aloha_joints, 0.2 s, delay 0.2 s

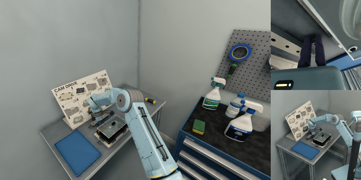R joints 1 60 30 70 -48 74 -80, 666 158 22, -10 0 -100, -100 -1 10, 10. Torso joints 522. Base. Camera 24 152 682, 79 -31 -53, -37 -93 0
[0.009, 1.050, 0.525, 1.213, -0.841, 1.295, -1.394, 0.13, 0.522, 0.000, 0.000, 0.000]

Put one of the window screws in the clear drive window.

[-0.043, 0.928, 0.473, 1.237, -0.895, 1.428, -1.421, 0.00, 0.522, 0.000, 0.000, 0.000]
